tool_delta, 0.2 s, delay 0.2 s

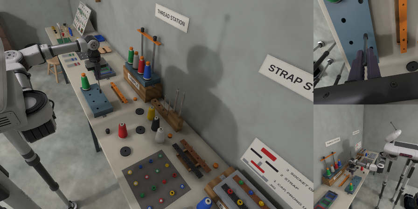R -321 635 930, 0 100 0, 84 0 54, 7. Base. Camera 830, 5 67 74, 100 -8 0

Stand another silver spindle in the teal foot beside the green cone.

R547443512500500500494 B500500500
